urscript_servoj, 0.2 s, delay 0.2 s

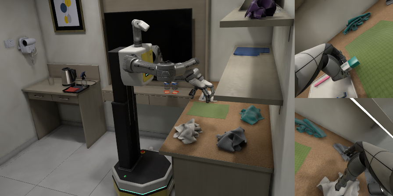R joints 80 54 -75 119 -126 90 -81, 554 -131 211, 0 0 -100, 96 -28 0, 104, tips 9 -10 133, 25 112 135, 7 113 135, -11 113 131. L joints 3 42 -23 127 14 -75 42, 533 317 59, 7 0 -100, -100 0 -7, 23, tips 15 -31 134, 25 -70 135, 7 -70 135, -11 -69 131. Torso joints 764. Base. Camera 884 -1787 887, -37 85 -36, 92 38 -7
servoj([1.4008, 0.9369, -1.3054, 2.0768, -2.2065, 1.5780, -1.4094]) # right
rq_move(0) # right
set_thumb([0.009, -0.010, 0.133]) # right
set_index([0.025, 0.112, 0.135]) # right
set_middle([0.007, 0.113, 0.135]) # right
set_ring([-0.011, 0.113, 0.131]) # right
servoj([0.0552, 0.7301, -0.4005, 2.2082, 0.2475, -1.3044, 0.7270]) # left
rq_move(199) # left
set_thumb([0.015, -0.031, 0.134]) # left
set_index([0.025, -0.070, 0.135]) # left
set_middle([0.007, -0.070, 0.135]) # left
set_ring([-0.011, -0.069, 0.131]) # left
set_torso([0.764])
set_base([0.000, 0.000, 0.0000])

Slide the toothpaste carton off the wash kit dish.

servoj([1.4006, 0.9373, -1.3052, 2.0776, -2.2065, 1.5778, -1.4089]) # right
servoj([0.1561, 0.5541, -0.5753, 2.2153, 0.0637, -1.4676, 0.7998]) # left
rq_move(236) # left
set_thumb([0.014, -0.037, 0.133]) # left
set_index([0.024, -0.068, 0.135]) # left
set_middle([0.007, -0.068, 0.135]) # left
set_ring([-0.011, -0.067, 0.131]) # left
